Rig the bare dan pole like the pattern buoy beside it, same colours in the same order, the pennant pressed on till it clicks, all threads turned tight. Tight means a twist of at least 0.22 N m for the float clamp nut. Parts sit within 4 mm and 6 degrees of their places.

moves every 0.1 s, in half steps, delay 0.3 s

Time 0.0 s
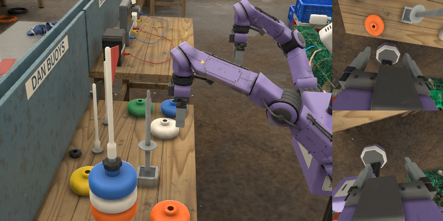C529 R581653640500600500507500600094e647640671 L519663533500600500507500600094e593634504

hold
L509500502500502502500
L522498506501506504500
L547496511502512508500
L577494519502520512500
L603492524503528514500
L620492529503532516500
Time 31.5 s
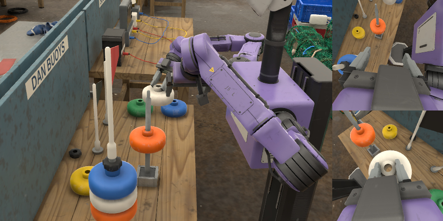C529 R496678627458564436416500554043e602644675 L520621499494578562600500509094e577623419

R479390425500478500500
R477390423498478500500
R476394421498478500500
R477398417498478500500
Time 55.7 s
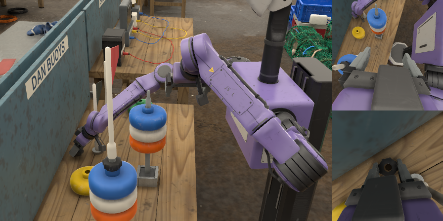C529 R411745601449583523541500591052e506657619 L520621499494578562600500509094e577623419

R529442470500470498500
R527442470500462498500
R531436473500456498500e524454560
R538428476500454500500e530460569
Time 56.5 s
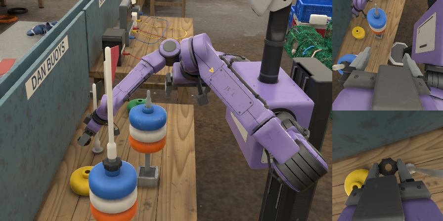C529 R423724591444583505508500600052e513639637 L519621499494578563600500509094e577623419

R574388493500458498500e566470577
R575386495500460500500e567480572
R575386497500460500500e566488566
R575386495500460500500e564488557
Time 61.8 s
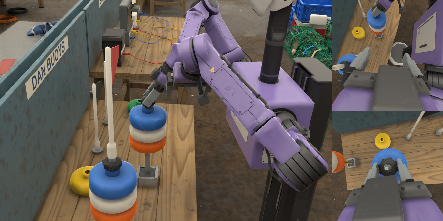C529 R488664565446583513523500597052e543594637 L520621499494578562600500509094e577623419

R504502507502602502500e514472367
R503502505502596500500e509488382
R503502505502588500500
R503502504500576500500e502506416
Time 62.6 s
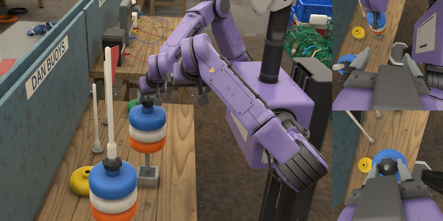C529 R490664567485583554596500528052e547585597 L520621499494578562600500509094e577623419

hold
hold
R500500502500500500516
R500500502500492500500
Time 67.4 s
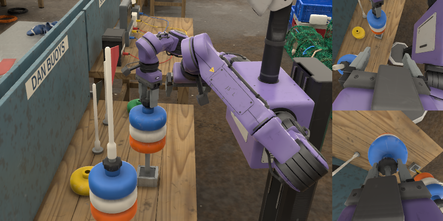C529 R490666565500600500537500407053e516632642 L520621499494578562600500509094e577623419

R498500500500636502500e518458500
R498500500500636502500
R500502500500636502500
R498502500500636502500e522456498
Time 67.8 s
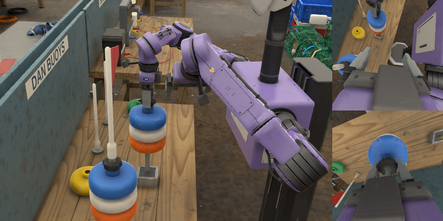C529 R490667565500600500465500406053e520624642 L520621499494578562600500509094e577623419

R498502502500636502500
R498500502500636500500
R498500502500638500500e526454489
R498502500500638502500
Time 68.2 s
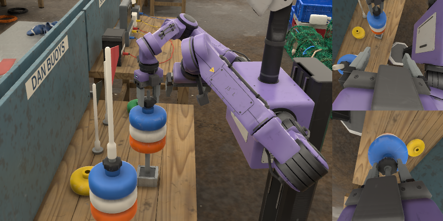C529 R490667565500600500404500472053e524616641 L520621499494578562600500509094e577623419

R498502500502636502500e525456483
R498502502502636500500
R498502502500636500500e530452478
R500502502502636500500
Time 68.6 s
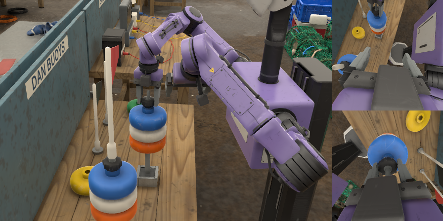C529 R490667565500600500410500544053e529608639 L520621499494578562600500509094e577623419

R500502500502636500500e535450471
R500502502502636500500
R500502500502636500500e537454462
R500502500502636500500
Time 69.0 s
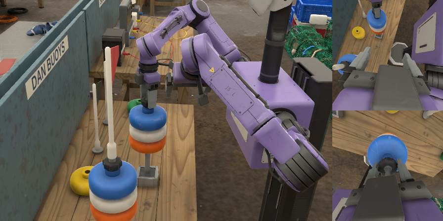C529 R490667565500600500482500598053e534599635 L520621499494578562600500509094e577623419

R500502500502636500500e541456451
R500502500500630500500
R500500500500590500500
R500500500502546500500
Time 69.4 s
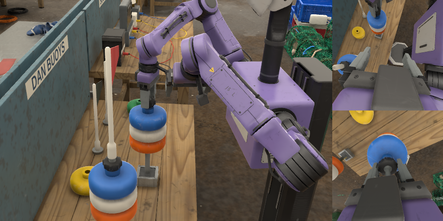C529 R490667565500600500561500580053e542590628 L520621499494578562600500509094e577623419

hold
hold
hold
R500500500500498500516
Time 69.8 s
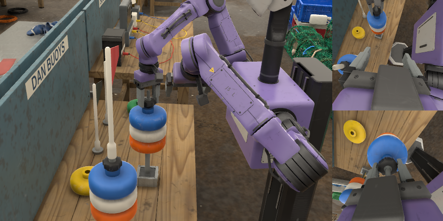C529 R490667565500600500582500558053e546587622 L520621499494578562600500509094e577623419

R500498500500492500500
R500498500500454500500e482516522
R500500500502410500500
R500500500502376500500e455544550
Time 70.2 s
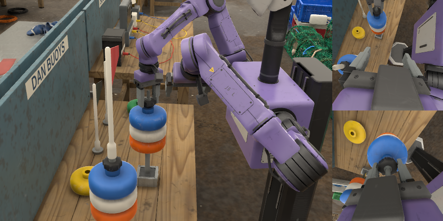C529 R490667565500600500580500560069e546587623 L520621499494578562600500509094e577623419

R498500502500364500500
R498500502500364500500
R500500500500364500500e459550539
R502502500502364500500
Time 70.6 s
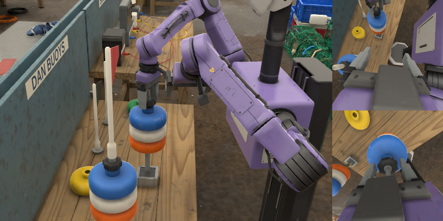C529 R490667565500600500530500595069e539593630 L520621499494578562600500509094e577623419

R500500500500364500500e459554531
R500502500500364498500
R500500500500364498500e466552523
R500500500500364500500
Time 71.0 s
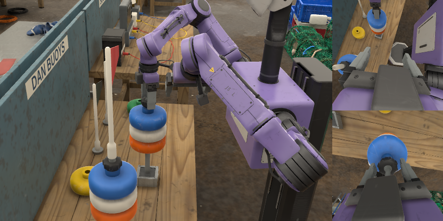C529 R490667565500600500441500581069e533602637 L520621499494578562600500509094e577623419

R500500500500364500500e471550516
R500500500500364500500
R500502500500364500500e472550512
R500502500500364500500
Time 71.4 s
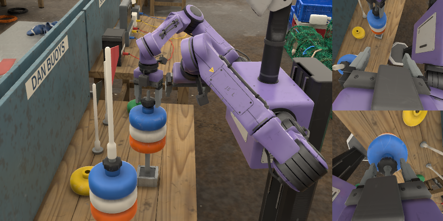C529 R490667565500600500401500510069e527610640 L520621499494578562600500509094e577623419

R500502500500364500500e475548507
R500500500500364500500
R500500500500364500500e478548502
R500500500500364500500
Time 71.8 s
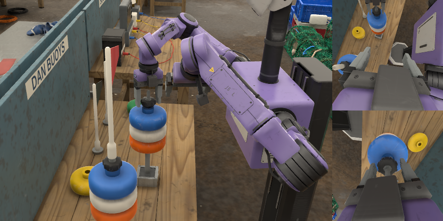C529 R490667565500600500419500441069e522619642 L520621499494578562600500509094e577623419

R500502500500364500500e480550500
R500500500500364500500
R500500502500364500500e481550496
R500500500500364500500
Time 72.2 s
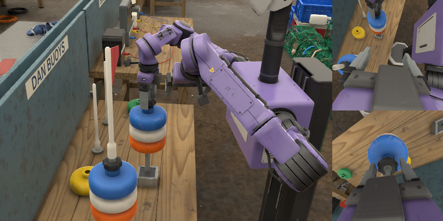C529 R490667565500600500499500400069e519627642 L520621499494578562600500509094e577623419

R502502500500364500500
R500502500500364500500e484550489
R500500500500372500500
R500500500500410500500
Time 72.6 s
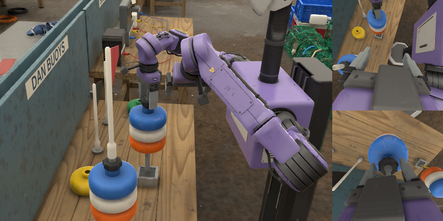C529 R490667565500600500574500432069e516635641 L520621499494578562600500509094e577623418

R500500500500454500500
hold
hold
hold
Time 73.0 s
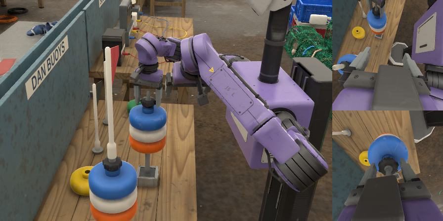C529 R490667565500600500597500476069e514641640 L520621499494578562600500509094e577623418

R500500500500504500460
R500500500500512500460
R500500500500548500460
R500500500500590500490e510470508
R500500500500622500490
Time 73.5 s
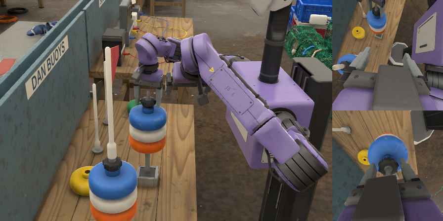C529 R490667565500600500597500475052e514641640 L520621499494578562600500509094e577623418

R500500500500634500490e514458507
R498500500500636500500
R498500500500636500500
R498500500500636500500e517454505
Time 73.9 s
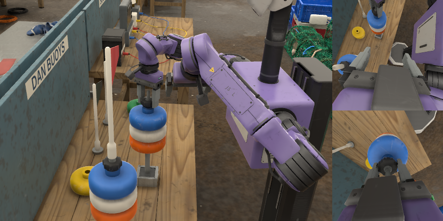C529 R490667565500600500571500430052e516635641 L520621499494578562600500509094e577623419

R500500500500636500500
R500500502500636500500
R500500502500636500500e520454500
R498500500500636500500
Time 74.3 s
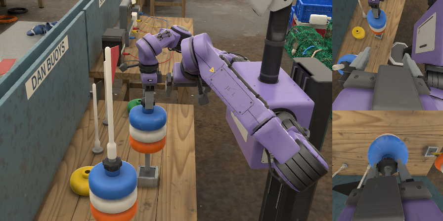C529 R490668565500600500496500400052e519627642 L520621499494578562600500509094e577623419

R498500500500636500500e519458494
R498500500500636500500
R500500500500636502500e523456491
R500500500500636502500
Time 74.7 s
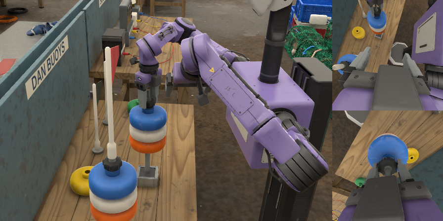C529 R490668565500600500417500444052e522618642 L520621499494578562600500509094e577623419

R500500502500636500500
R498500502500638500500e527452484
R498500500500638500500
R500500500500636500500e528454478
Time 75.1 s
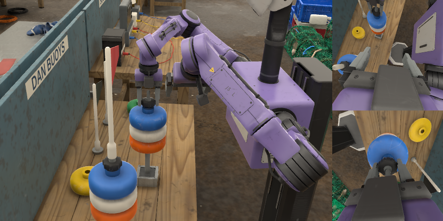C529 R490668565500600500401500514052e527610640 L520621499494578562600500509094e577623419

R500500500500636500500
R500500500502636500500e535452471
R500500500502636500500
R500500500500636500500e537454462
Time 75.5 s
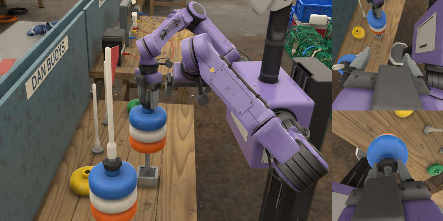C529 R490668565500600500444500583052e532602637 L520621499494578562600500509094e577623419

R500500500500636500500
R500502500502636500500e542454453
R500500500502628500500
R500500500500590500500
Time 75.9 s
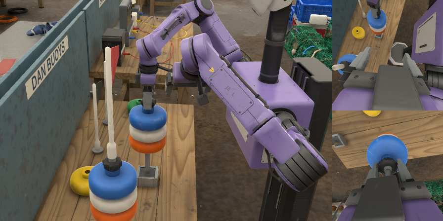C529 R490668565500600500523500597052e539593630 L520621499494578562600500509094e577623419

R500500500500546500500
hold
hold
hold
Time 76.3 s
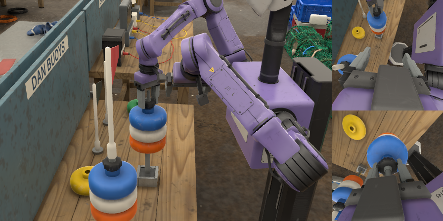C529 R490668565500600500581500559052e545587623 L520621499494578562600500509094e577623419

R500498500500500500516
R500498500500492500500
R500498500500454500500e480516524
R500500500500408500500
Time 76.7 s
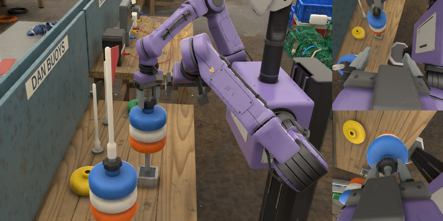C529 R490668565500600500581500558067e545587623 L520621499494578562600500509094e577623419

R498500502500376500500e455544550
R498500502500366500500
R500500502500364500500e458552543
R500500500500364500500
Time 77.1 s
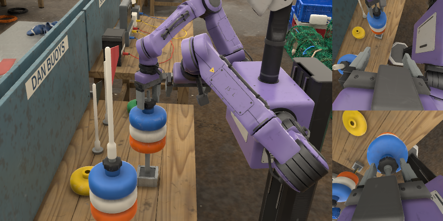C529 R490668565500600500549500587068e541591628 L520621499494578563600500509094e577623418

R500500500500364500500e460554534
R500500500500364500500
R500500500500364500500e464552525
R500500500500364500500
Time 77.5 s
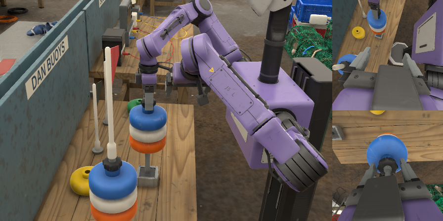C529 R490668565500600500459500591068e534600635 L520621499494578562600500509094e577623419

R500500500500364500500e467552519
R500500500500364500500
R500502500500364500500e472550514
R500502500500364500500
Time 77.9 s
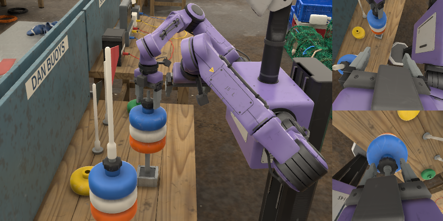C529 R490668565500600500409500541068e528609640 L520621499494578562600500509094e577623419

R500500500500364500500e475548507
R500500500500364500500
R500500500500364500500e476548505
R500500500500364500500
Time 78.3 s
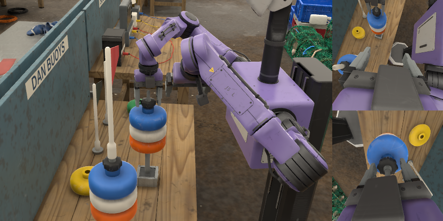C529 R490668565500600500413500450068e523617642 L520621499494578562600500509094e577623419

R500500500500364500500e480546500
R500500500500364500500
R500500500500364500500e481550498
R500500500500364500500
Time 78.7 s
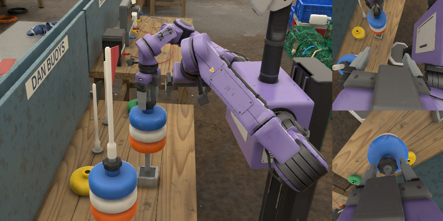C529 R490668565500600500468500405068e519625642 L520621499494578562600500509094e577623419

R500502500500364500500
R502500500500364500500e482552491
R502500500500364500500
R500500500500370500500
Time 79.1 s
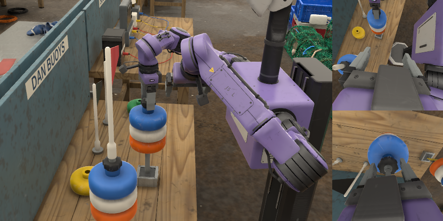C529 R490668565500600500549500413068e516633642 L520621499494578562600500509094e577623419

R500502500500410500500
R500502502500454500500
hold
hold
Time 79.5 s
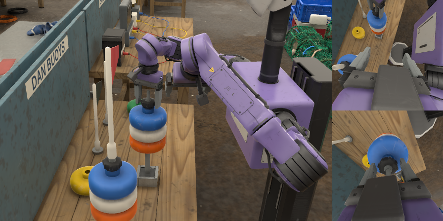C529 R490668565500600500597500474068e514641640 L520621499494578562600500509094e577623419

R500498500
R500498500500502500460
R500500500500502500460
R500500500500510500460
R500500500500548500490
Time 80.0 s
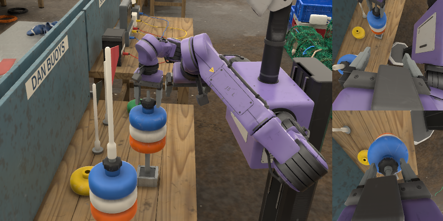C529 R490668565500600500597500476068e514642640 L520621499494578562600500509094e577623419

R498502500500588500490e507472505
R498502500500620500490
R498502500500630500500
R498502500500634500500e516454507
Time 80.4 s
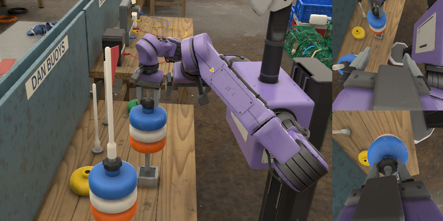C529 R490668565500600500589500454052e514639641 L520621499494578562600500509094e577623419

R498502500500634500500
R498502500500636500500e517456505
R498502500500636500500
R498502500500634502500e516458501
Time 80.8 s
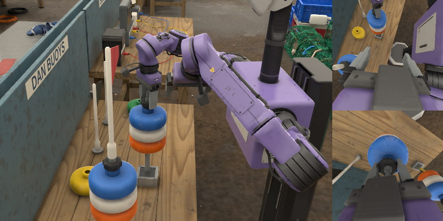C529 R490668565500600500528500404052e517631642 L520621499494578562600500509094e577623419

R500502500500634502500
R498502502500634502500
R498502502500634500500e522456496
R498502502500634500500
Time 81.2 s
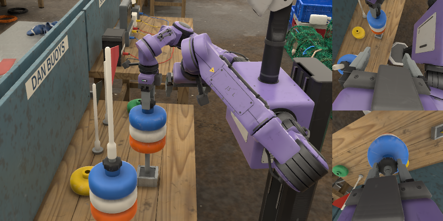C529 R490668565500600500458500409052e520623642 L520621499494578562600500509094e577623419

R498502500500634502500e521460492
R498502500500636502500
R498502500502634500500e522456487
R498502502500634500500
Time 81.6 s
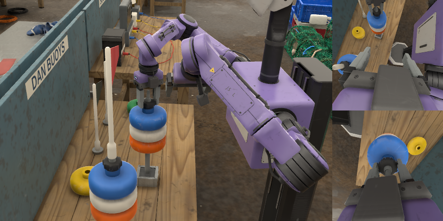C529 R490668565500600500405500469052e524615642 L520621499494578563600500509094e577623419

R500502502500634500500e527454482
R500502502502634500500
R500502502502634500500e530452476
R500502502502634500500
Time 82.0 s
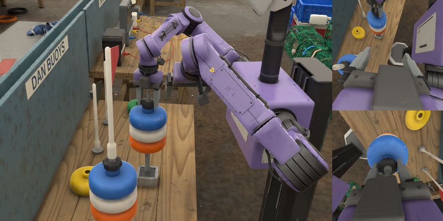C529 R490668565500600500418500557052e529607639 L520621499494578563600500509094e577623419

R500502502502636500500e535452469
R500502502502636500500
R500502502502634500500e539454458
R500502500502634500500
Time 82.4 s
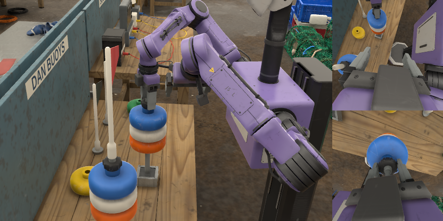C529 R490669565500600500486500599052e535598634 L520621499494578562600500509094e577623419

R500502500502634500500e541456449
R500502500502634500500
R500502500502626500500e540464445
R500502500502588500500
